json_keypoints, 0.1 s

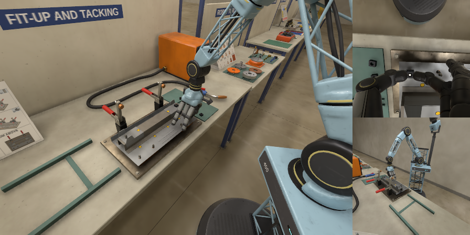R 432 -411 866, 2 4 -100, 57 82 4, 11, tips 0 -21 158, 30 95 176, 0 14 160, -30 108 170. Base. Camera 472 284 1433, 4 -77 -64, -99 -10 5
{"arm": {"points": [429.9, -415.9, 986.1, 423.1, -424.2, 865.6, 441.0, -398.4, 866.9], "thumb": [0.0, -20.8, 158.1], "index": [30.3, 95.0, 176.2], "middle": [0.0, 13.9, 160.0], "ring": [-30.3, 108.1, 170.2]}, "base": [0.0, 0.0, 0.000]}

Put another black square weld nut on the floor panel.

{"arm": {"points": [430.0, -415.9, 978.0, 426.4, -419.6, 857.7, 437.8, -403.2, 858.5], "thumb": [0.0, -15.8, 155.7], "index": [30.3, 95.0, 176.3], "middle": [0.0, 6.4, 156.3], "ring": [-30.3, 107.7, 170.7]}}
